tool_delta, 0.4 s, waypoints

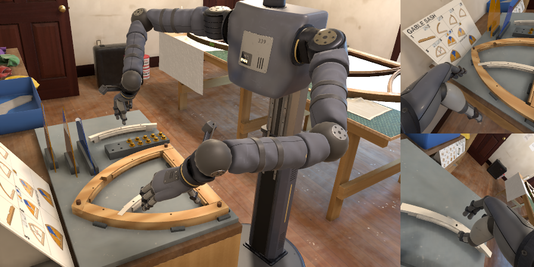R -294 673 1356, 0 100 0, -48 0 88, 37, tips 15 20 124, 24 73 126, 7 73 126, -9 40 66, -21 39 60. L -48 567 722, 8 93 37, 99 -4 -13, 96, tips 15 12 123, 21 -106 124, 4 -106 125, -13 -107 122, -28 -104 102. Base. Camera 761, 2 47 88, 100 -3 0

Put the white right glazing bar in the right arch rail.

R500500544500500500499t500500500l500500500 L500500500 B500500500
